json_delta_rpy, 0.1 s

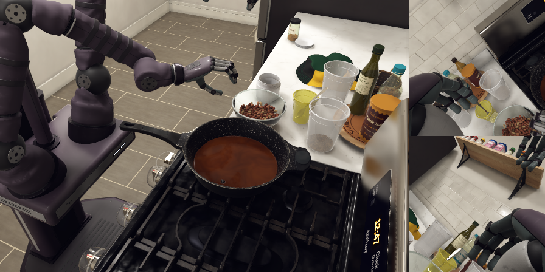R 507 288 172, 64 38 -67, 47 50 73, 42, tips 15 14 139, 21 71 140, 4 71 140, -12 71 136, -27 73 121. L 479 356 406, 0 0 -100, -100 0 0, 114, tips 15 24 137, 21 -109 141, 4 -109 140, -13 -110 136, -28 -111 118. Camera 830 -597 760, -31 70 -65, 91 41 0

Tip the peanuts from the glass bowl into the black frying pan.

{"right": {"position": {"x": 1.7, "y": 5.7, "z": -13.4}, "rotation": {"roll": 0.4, "pitch": -0.2, "yaw": -0.1}}}
